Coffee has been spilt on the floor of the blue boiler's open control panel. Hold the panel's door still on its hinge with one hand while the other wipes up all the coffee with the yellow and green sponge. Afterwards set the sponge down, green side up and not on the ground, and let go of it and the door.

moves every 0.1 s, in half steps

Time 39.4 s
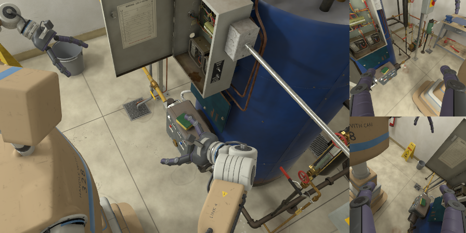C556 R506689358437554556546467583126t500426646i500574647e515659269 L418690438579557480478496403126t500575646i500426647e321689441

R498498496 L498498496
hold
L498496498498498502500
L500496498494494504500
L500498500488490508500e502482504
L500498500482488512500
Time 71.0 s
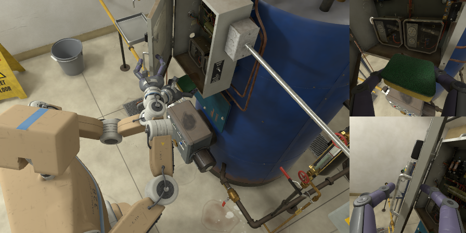C556 R481707455487493599596474510049t500467646i500533647e494726331 L519760469557539572579500438081t500553646i500455647e440768410

hold
hold
hold
R498496494t500505500i500495500 L502496504
L506496512
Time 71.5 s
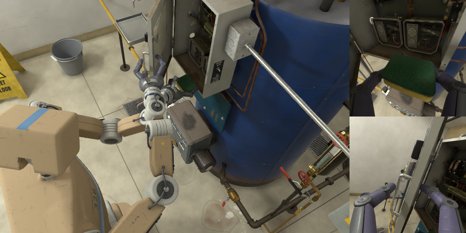C556 R480707455488493599596474510045t500469646i500531647e494726331 L520760470557539573579500438081t500553646i500455647e440767410

Rt500505500i500495500 L508494520500500502500
Rt500505500i500495500 L510494524498500502500
Rt500505500i500495500 L512496524
Rt500505500i500495500 L512496522
Rt500505500i500495500 L512496522500500500500
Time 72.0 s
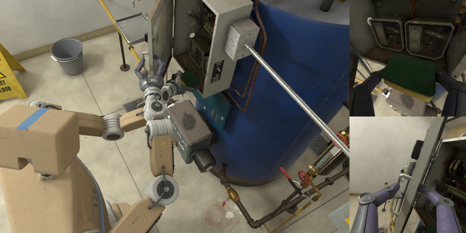C556 R480707455488493599596474510030t500477646i500524647e494726331 L524760477556540572579500439081t500553646i500455647e441764413

Rt500505500i500495500 L514496522
Rt500505500i500495500 L516496520500500500500
Rt500505500i500495500 L518496520
Rt500505500i500495500 L520496518
Rt500505500i500495500 L520496518
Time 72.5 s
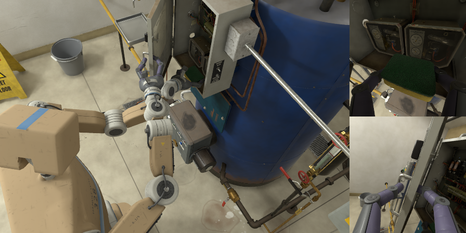C556 R480707455488493599596474510015t500485646i500516647e494726331 L529760484556541572579500439081t500553646i500455647e444759415

Rt500505500i500495500 L518496516
Rt500505500i500495500 L518496516i500505500
Rt500505500i500499500 L516498514
Rt500505500i500501500 L512496510
Rt500505500 L504494504
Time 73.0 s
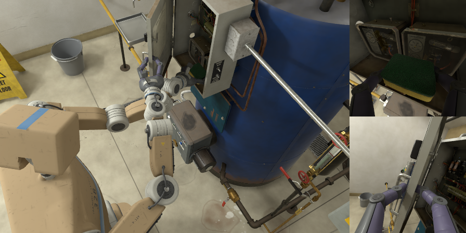C556 R481707455488493599596474510005t500492646i500514647e494726331 L534760488556541572579500439081t500553646i500455647e446753417

Rt500502499i500493498
Rt500509495i500481492
Rt500516490i500471485
Rt500519488i500470483
hold
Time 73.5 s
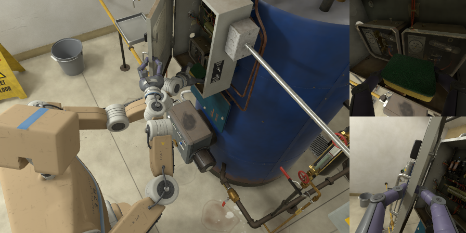C556 R481707455488493599596474510000t500494645i500510646e494726331 L534760489556541572579500439081t500553646i500455647e446753417

Rt500519489 L496496494
L496496492
hold
hold
hold
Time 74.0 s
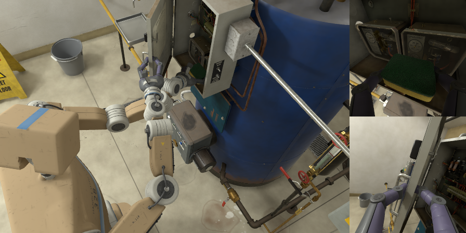C556 R481707455488493599596475510000t500494645i500510646e494726331 L534760488556541572579500439081t500553646i500455647e446753417

L504510498
L508524498
L506524496
L500522496
L498522498
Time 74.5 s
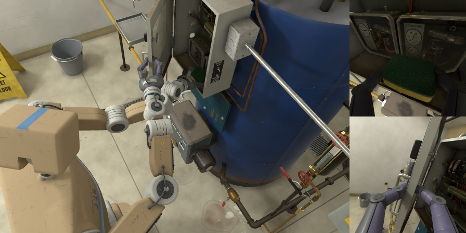C556 R480707456488493599596475510000t500494645i500510646e494726331 L536766488556541572579500438080t500552645i500455647e446754417

L498520500
L494510504
L488502512
L484500516t500497501
L484498518
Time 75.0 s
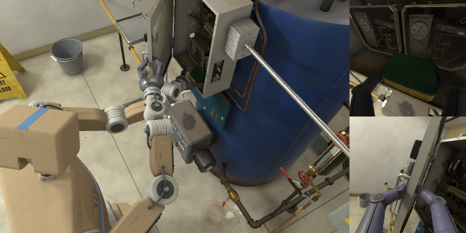C556 R481707456488493599596475510000t500494645i500510646e494726331 L534769490557540572579500438082t500554645i500455647e444756418

L484496518
L484496514
L492496500i500506500
L500496486t500495500
L506496478
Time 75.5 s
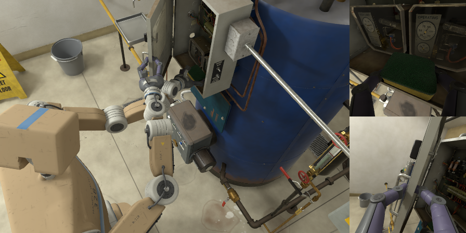C556 R481707456488493599596475510000t500494645i500510646e494726331 L533769493556541572579500439082t500553646i500455647e444757419

L506496476
L506496476e506490498
L506492478
L502474488
L498456496
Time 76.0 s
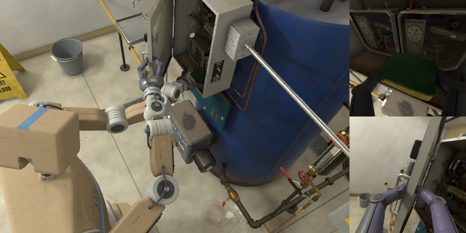C556 R481707456488493599596475510000t500494645i500510646e494726331 L535766488556541572579500439081t500552646i500455647e445756417

L496448498
L496448498
L496468498
hold
hold
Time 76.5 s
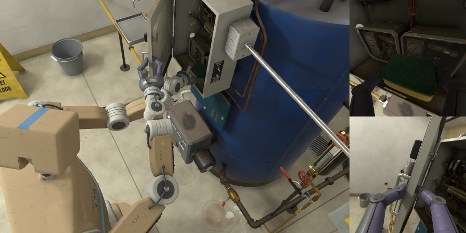C556 R481707456488493599596475510000t500494645i500510646e494726331 L535758489556541572579500439081t500552646i500455647e447752418

hold
L486496486
L472498474
L462498466
L458500458
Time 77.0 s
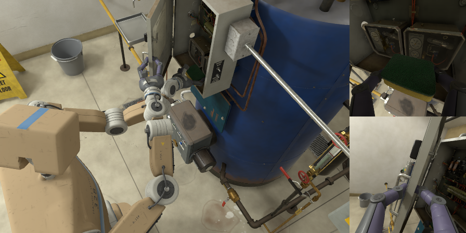C556 R481707456488493599596475510000t500494645i500510646e494726331 L529759483556540572579500438081t500552646i500455647e444758416

L458502452
L462502450e484530490
L466502448502500500500
L470506446
L474518452
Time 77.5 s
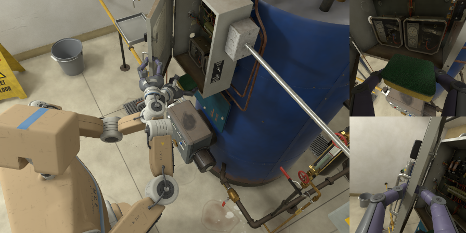C556 R481707456488493599596475510000t500494645i500510646e494726331 L520761470557539572578500438081t500552646i500455647e440767411

L480528460
L488532474
L494530488
L496518494
hold
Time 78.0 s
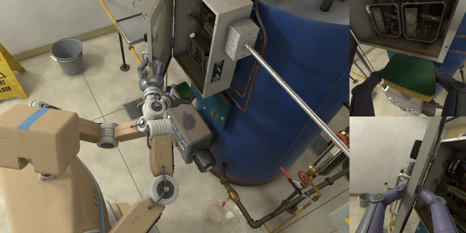C556 R481707456488493599596475510000t500494645i500510646e494726331 L518769466557540572579500438081t500552646i500455647e436773408

hold
hold
hold
hold
L500494498
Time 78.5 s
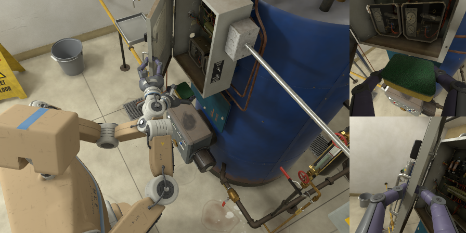C556 R481707456488493599596475510000t500494645i500510646e494726331 L518769466557540572579500438081t500552646i500455647e436773408

hold
hold
hold
Rt500510495i500484493 L496496496502500498500
Rt500499500i500499500
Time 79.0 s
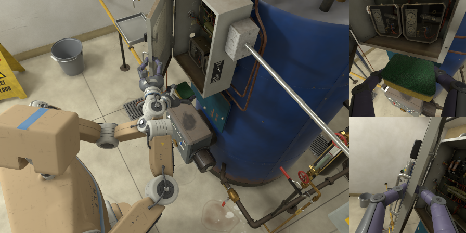C556 R481707455488493599596475510000t500494645i500511646e494726331 L518768466557539572579500438081t500552646i500455647e435773408

Rt500498500i500502500 L498496496500500500500
Rt500496500i500504500
Rt500488500i500511500
Rt500474500i500523500
Rt500478500i500518500 L498496498
